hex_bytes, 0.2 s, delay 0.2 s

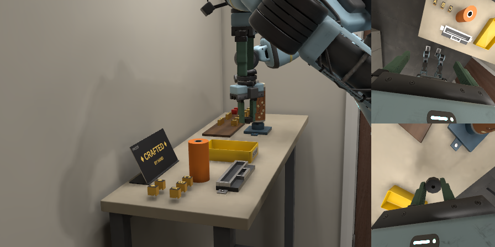R 201 357 1578, 0 100 -1, 87 0 48, 35. L 132 119 1057, 0 100 0, 25 0 97, 110. Base. Camera 443, -1 23 97, 100 4 0

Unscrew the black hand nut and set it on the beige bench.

7FB8078F07FD7FF844C7C800800800800800800000800800800
